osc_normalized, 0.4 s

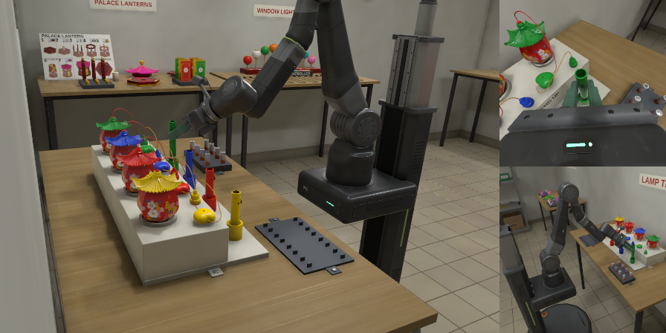R 591 -147 123, 56 -58 -59, -72 -70 0, 18. Base. Camera 977 973 460, -46 -82 -34, -88 48 5

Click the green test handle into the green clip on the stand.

[0.001, 0.008, -0.011, 0.000, 0.000, 0.000, 0.99, 0.000, 0.000, 0.000]
